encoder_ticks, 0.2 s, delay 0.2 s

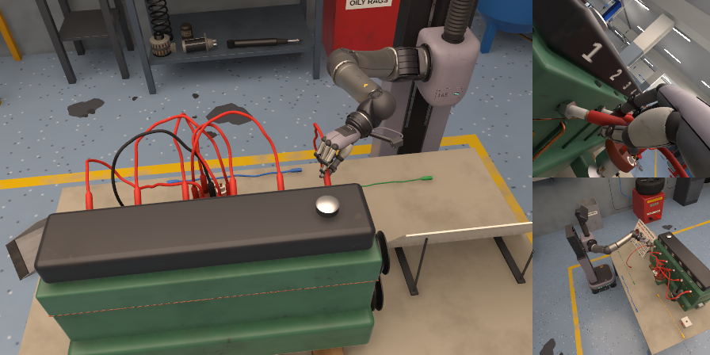R joints 134 57 57 72 -138 -73 74, 595 -502 330, 35 -47 -81, 41 -70 58, 0, tips 17 33 106, 19 55 107, 5 28 61, -8 27 83. Torso joints 582. Base. Camera 1334 -677 1102, -69 4 -72, 10 99 -4
3576,2702,2698,2872,481,1223,2887,0,17,33,106,19,55,107,5,28,61,-8,27,83,582,0,0,2048

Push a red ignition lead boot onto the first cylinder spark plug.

3523,2678,2721,2825,476,1247,2894,0,19,43,102,17,48,105,5,29,64,-8,26,82,582,0,0,2048
